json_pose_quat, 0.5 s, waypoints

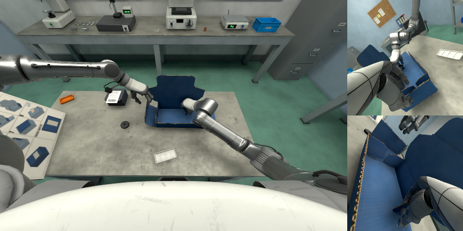R 593 -85 34, 26 -2 -97, 65 75 16, 0, tips 17 33 121, 21 47 120, 7 49 67, -11 47 60. L 560 174 164, 0 -2 -100, 2 100 -2, 30, tips 15 -27 134, 25 -74 135, 7 -74 135, -11 -44 71. Base. Head 0 56. Camera 126 1 675, 56 0 -83, 0 -100 0
{"right": {"position": [0.593, -0.085, 0.034], "rotation": [0.124, 0.355, 0.926, 0.036], "gripper": 0.000, "thumb": [0.017, 0.033, 0.121], "index": [0.021, 0.047, 0.120], "middle": [0.007, 0.049, 0.067], "ring": [-0.011, 0.047, 0.060]}, "left": {"position": [0.560, 0.174, 0.164], "rotation": [0.001, 0.010, 1.000, -0.008], "gripper": 0.030, "thumb": [0.015, -0.027, 0.134], "index": [0.025, -0.074, 0.135], "middle": [0.007, -0.074, 0.135], "ring": [-0.011, -0.044, 0.071]}, "base": [0.000, 0.000, 0.000], "head": [0.001, 0.978]}

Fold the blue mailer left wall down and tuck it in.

{"right": {"position": [0.589, -0.086, 0.021], "rotation": [0.123, 0.356, 0.926, 0.039], "thumb": [0.019, 0.060, 0.109], "index": [0.026, 0.026, 0.101], "middle": [0.007, 0.048, 0.067]}, "left": {"position": [0.563, 0.217, 0.126], "rotation": [-0.009, -0.012, 0.984, -0.179], "gripper": 0.031, "thumb": [0.014, -0.027, 0.134]}}
